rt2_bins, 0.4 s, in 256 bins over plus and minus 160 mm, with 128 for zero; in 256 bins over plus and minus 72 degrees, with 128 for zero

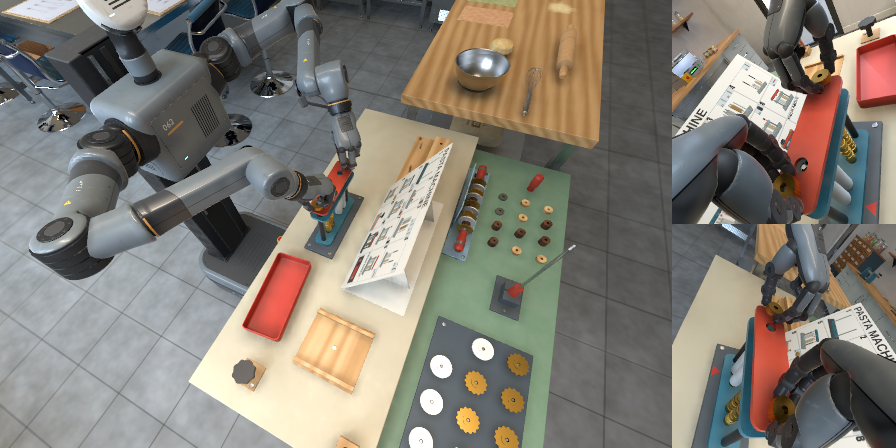R 542 -53 212, -1 -1 -100, 47 88 -1, 21, tips 16 27 123, 25 65 124, 6 64 124, -13 40 59. L 543 112 214, 0 1 -100, -71 71 1, 21, tips 17 -27 123, 25 -63 125, 6 -65 125, -13 -41 58. Base. Camera 816 -445 857, -27 46 -85, 90 43 -5

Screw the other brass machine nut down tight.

0 128 129 127 128 128 54 237 129 128 129 128 128 128 128 128 128 128 129 127 128 129 128 128 128 56 239 128 128 128 128 128 128 128 128 128 128 127 127 128 128 128
